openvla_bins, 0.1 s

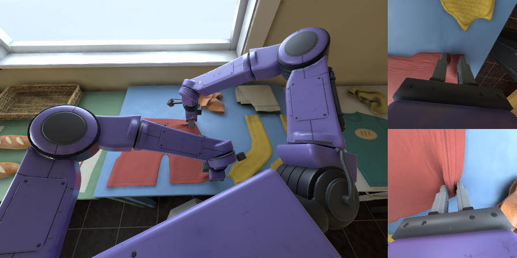R -12 -32 719, 0 53 85, -5 -85 53, 22. L 75 181 582, 0 54 84, 5 84 -54, 26. Base. Head -24 57. Camera 1433, 0 -54 -84

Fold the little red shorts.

128 128 128 128 127 128 44 128 127 129 126 128 128 44 128 128 128 128 128
